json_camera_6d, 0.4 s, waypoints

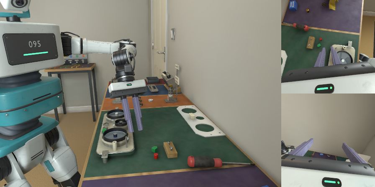R -208 -187 285, 100 2 7, 6 18 -98, 128. L -18 121 671, 20 97 -14, -92 14 -36, 23. Base. Camera 395, -3 -96 -29
{"right": {"position": [-0.208, -0.187, 0.285], "rotation": [0.035, -0.983, -0.182, 0.061, 0.184, -0.981], "gripper": 0.128}, "left": {"position": [-0.018, 0.121, 0.671], "rotation": [0.332, -0.201, -0.922, -0.922, 0.136, -0.362], "gripper": 0.023}, "base": [0.000, 0.000, 0.000]}

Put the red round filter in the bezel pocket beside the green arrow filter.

{"right": {"position": [-0.208, -0.187, 0.286], "rotation": [0.035, -0.983, -0.182, 0.061, 0.184, -0.981], "gripper": 0.128}, "left": {"position": [0.034, 0.145, 0.642], "rotation": [0.382, -0.332, -0.862, -0.877, 0.164, -0.452], "gripper": 0.023}, "base": [0.000, 0.000, 0.000]}
